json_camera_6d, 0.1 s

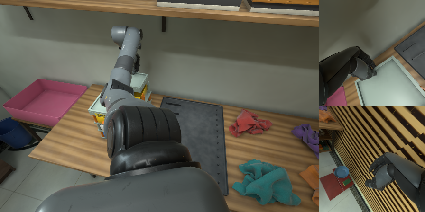R 420 702 -115, -1 69 73, 97 -16 16, 28, tips 17 24 124, 25 69 125, 6 68 125, -13 41 67. L -141 -196 876, -5 88 47, -26 45 -86, 3, tips 16 -37 124, 24 -56 125, 6 -56 124, -13 -42 57. Base. Head 80 45. Camera 750, 0 -70 -71
{"right": {"position": [0.420, 0.702, -0.115], "rotation": [-0.228, -0.709, 0.668, 0.974, -0.162, 0.161], "gripper": 0.028, "thumb": [0.017, 0.024, 0.124], "index": [0.025, 0.069, 0.125], "middle": [0.006, 0.068, 0.125], "ring": [-0.013, 0.041, 0.067]}, "left": {"position": [-0.141, -0.196, 0.876], "rotation": [0.964, 0.164, -0.209, -0.262, 0.446, -0.856], "gripper": 0.003, "thumb": [0.016, -0.037, 0.124], "index": [0.024, -0.056, 0.125], "middle": [0.006, -0.056, 0.124], "ring": [-0.013, -0.042, 0.057]}, "base": [0.000, 0.000, 0.000], "head": [1.401, 0.789]}

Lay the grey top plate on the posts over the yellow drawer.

{"right": {"position": [0.420, 0.703, -0.115], "rotation": [-0.228, -0.709, 0.667, 0.974, -0.162, 0.161], "gripper": 0.027, "thumb": [0.017, 0.024, 0.123], "index": [0.025, 0.069, 0.125], "middle": [0.006, 0.068, 0.125], "ring": [-0.013, 0.041, 0.066]}, "left": {"position": [-0.128, -0.192, 0.875], "rotation": [0.964, 0.155, -0.218, -0.266, 0.459, -0.848], "gripper": 0.000, "thumb": [0.022, -0.072, 0.106], "index": [0.023, -0.038, 0.117], "middle": [0.006, -0.040, 0.116], "ring": [-0.013, -0.042, 0.056]}, "base": [0.000, 0.000, 0.000], "head": [1.401, 0.789]}
